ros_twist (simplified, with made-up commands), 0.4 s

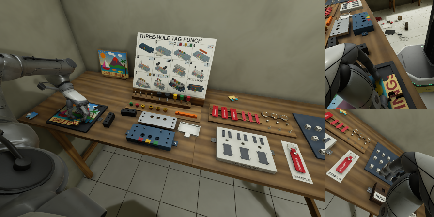R 479 -427 1049, 0 0 -100, 99 14 0, 104, tips 9 -10 133, 25 112 135, 7 113 135, -11 113 131. L 373 640 865, -40 -12 -91, -27 96 0, 21, tips 15 -25 122, 18 -74 124, 7 -49 67, -11 -47 60. Base. Head 28 42. Camera 128 40 1384, 66 35 -67, 47 -89 0

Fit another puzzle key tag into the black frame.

right_twist: {linear: {x: 0.000, y: 0.000, z: 0.000}, angular: {x: 0.00, y: 0.00, z: 0.00}}
right_gripper: {position: 0.104}
right_thumb: {thumb_x: 0.000, thumb_y: 0.000, thumb_z: 0.000}
right_index: {index_x: 0.000, index_y: 0.000, index_z: 0.000}
right_middle: {middle_x: 0.000, middle_y: 0.000, middle_z: 0.000}
right_ring: {ring_x: 0.000, ring_y: 0.000, ring_z: 0.000}
left_twist: {linear: {x: -0.002, y: 0.001, z: -0.002}, angular: {x: 0.03, y: -0.15, z: 0.00}}
left_gripper: {position: 0.006}
left_thumb: {thumb_x: 0.000, thumb_y: 0.000, thumb_z: 0.000}
left_index: {index_x: 0.000, index_y: 0.000, index_z: 0.000}
left_middle: {middle_x: 0.000, middle_y: 0.000, middle_z: 0.000}
left_ring: {ring_x: 0.000, ring_y: 0.000, ring_z: 0.000}
cmd_vel: {linear: {x: 0.000, y: 0.000}, angular: {z: 0.000}}
head: {pan: 0.00, tilt: 0.00}
